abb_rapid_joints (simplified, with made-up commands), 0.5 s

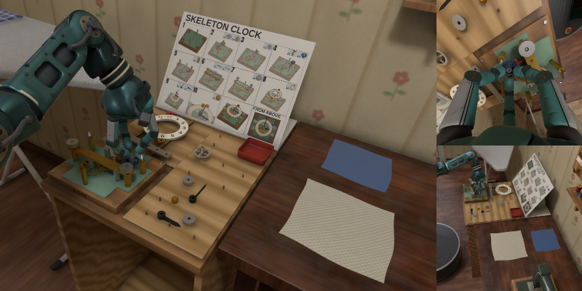R joints -37 9 98 -38 -94 -112, 415 169 841, 0 0 -100, -79 61 0, 17, tips 0 -17 153, 15 9 152, -14 8 153. Torso joints 725. Base. Camera 169 -356 1263, 56 59 -58, 76 -64 9
MoveAbsJ [-37.2,9.4,97.5,-38.3,-93.8,-112.2], v10, fine, tool0;
g_MoveTo 17.3;
Set_thumb [0.0,-17.2,152.6];
Set_index [14.8,8.5,152.4];
Set_middle [-14.3,8.3,152.7];
Set_torso [725.5];
Set_base [0.0,0.0,0.0];

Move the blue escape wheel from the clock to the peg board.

MoveAbsJ [-37.2,8.9,93.9,-38.2,-90.5,-109.6], v40, fine, tool0;
g_MoveTo 16.3;
Set_thumb [0.0,-14.7,152.7];
Set_index [13.0,7.4,152.5];
Set_middle [-12.1,6.7,152.8];
Set_base [-0.1,0.0,0.0];
